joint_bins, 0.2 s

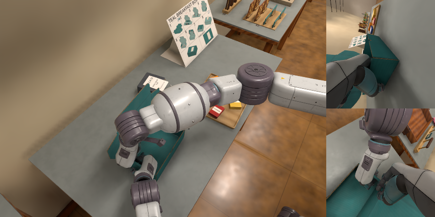R joints 107 -11 -86 62 66 -83 -34, 749 292 131, 38 -53 -76, -8 80 -60, 0, tips 20 48 152, 32 67 154, 5 64 154. L joints 50 62 -38 110 62 -35 -55, 729 317 27, 65 16 -74, -24 97 -1, 5, tips 20 -46 153, 30 -71 154, 6 -73 154. Torso joints 445. Base. Camera 375 533 942, 42 -45 -79, -73 -68 1

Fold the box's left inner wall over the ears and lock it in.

131 151 131 156 137 141 151 26 128 122 129 127 134 128 128 135 129 128 129 128 129 129 128 128 0 128 129 128 128 127 128 128 128 128 127 128 128 128
